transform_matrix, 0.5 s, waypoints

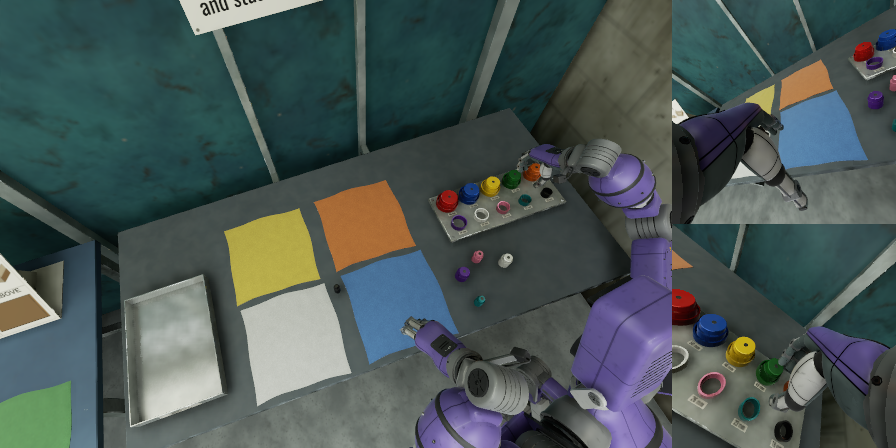R 620 -336 95, 0 0 -100, 96 -27 0, 47, tips 15 16 124, 24 78 125, 7 78 126, -10 40 66. L 451 236 176, 0 0 -100, -100 0 0, 96, tips 15 12 123, 21 -106 124, 4 -106 125, -13 -107 122. Base. Camera 440 429 989, 41 -23 -88, -61 -79 -8
right matrix: 0.273 0.962 0.003 0.620 0.962 -0.273 -0.005 -0.336 -0.004 0.004 -1.000 0.095; gripper: 0.047; thumb: 0.015 0.016 0.124; index: 0.024 0.078 0.125; middle: 0.007 0.078 0.126; ring: -0.010 0.040 0.066
left matrix: -0.001 -1.000 0.001 0.451 -1.000 0.001 -0.001 0.236 0.001 -0.001 -1.000 0.176; gripper: 0.096; thumb: 0.015 0.012 0.123; index: 0.021 -0.106 0.124; middle: 0.004 -0.106 0.125; ring: -0.013 -0.107 0.122
base: 0.000 0.000 0.000

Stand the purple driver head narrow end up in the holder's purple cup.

right matrix: 0.000 1.000 0.004 0.577 1.000 0.000 0.005 -0.148 0.005 0.004 -1.000 0.095; thumb: 0.015 0.015 0.124
